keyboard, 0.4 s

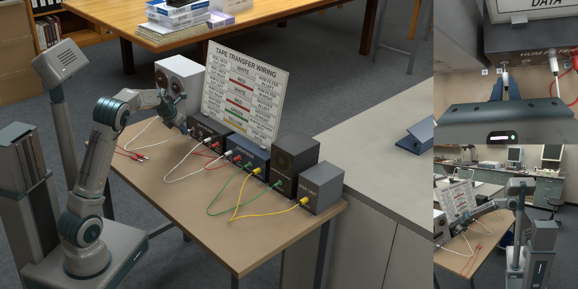R -144 1028 1771, 40 85 34, 64 0 -77, 12. Base. Camera 1086, 0 53 85, 100 1 0

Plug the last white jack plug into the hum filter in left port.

> d8 f1 w6 i1 l1 x12
